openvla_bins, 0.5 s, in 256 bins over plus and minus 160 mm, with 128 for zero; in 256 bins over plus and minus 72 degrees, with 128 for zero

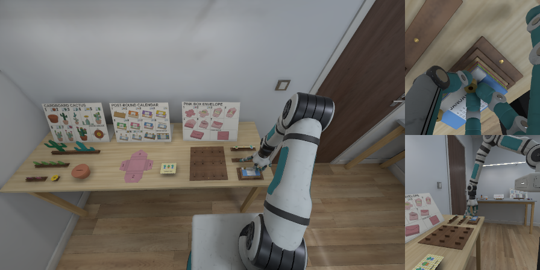R 351 209 998, 0 66 75, -17 74 -65, 10, tips 0 -14 147, 89 -29 145, 7 10 146, -7 12 147, -100 -33 140. Base. Camera 936, 0 -66 -75

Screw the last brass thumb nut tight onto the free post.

128 128 128 127 99 95 21 128 119 133 128 128 128 132 132 130 126 137 132 128 128 128 128 128 128
